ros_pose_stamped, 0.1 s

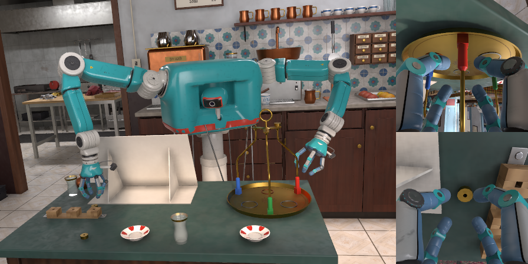R 140 -564 60, -1 -1 -100, 33 -94 1, 41, tips 0 -27 123, 27 0 123, 0 28 123, -28 0 123. L 413 206 96, 1 -62 -79, 69 58 -44, 42, tips 0 28 123, 28 0 123, 0 -27 123, -28 0 123. Base. Camera 1558 -651 575, -91 34 -22, 36 93 -7
right_pose: {position: {x: 0.1403, y: -0.5640, z: 0.0599}, orientation: {x: 0.986, y: 0.166, z: -0.005, w: 0.005}}
right_gripper: {position: 0.0414}
right_thumb: {thumb_x: 0.0000, thumb_y: -0.0273, thumb_z: 0.1229}
right_index: {index_x: 0.0272, index_y: 0.0000, index_z: 0.1226}
right_middle: {middle_x: 0.0000, middle_y: 0.0275, middle_z: 0.1231}
right_ring: {ring_x: -0.0279, ring_y: 0.0000, ring_z: 0.1229}
left_pose: {position: {x: 0.4129, y: 0.2065, z: 0.0963}, orientation: {x: 0.348, y: 0.879, z: -0.301, w: 0.127}}
left_gripper: {position: 0.0420}
left_thumb: {thumb_x: 0.0000, thumb_y: 0.0279, thumb_z: 0.1228}
left_index: {index_x: 0.0277, index_y: 0.0000, index_z: 0.1228}
left_middle: {middle_x: 0.0000, middle_y: -0.0275, middle_z: 0.1231}
left_ring: {ring_x: -0.0276, ring_y: 0.0000, ring_z: 0.1231}
base: {forward: 0.0000, left: 0.0000, turn_left: 0.000}

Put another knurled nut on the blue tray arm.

right_pose: {position: {x: 0.1371, y: -0.5661, z: 0.0463}, orientation: {x: 0.987, y: 0.163, z: -0.005, w: 0.006}}
right_gripper: {position: 0.0415}
right_index: {index_x: 0.0273, index_y: 0.0000, index_z: 0.1225}
right_middle: {middle_x: 0.0000, middle_y: 0.0276, middle_z: 0.1230}
right_ring: {ring_x: -0.0280, ring_y: 0.0000, ring_z: 0.1228}
left_pose: {position: {x: 0.4132, y: 0.2066, z: 0.0961}, orientation: {x: 0.348, y: 0.879, z: -0.301, w: 0.127}}
left_thumb: {thumb_x: 0.0000, thumb_y: 0.0280, thumb_z: 0.1228}
left_index: {index_x: 0.0276, index_y: 0.0000, index_z: 0.1227}
left_middle: {middle_x: 0.0000, middle_y: -0.0271, middle_z: 0.1223}
left_ring: {ring_x: -0.0269, ring_y: 0.0000, ring_z: 0.1231}
base: {forward: -0.0003, left: 0.0000, turn_left: 0.000}
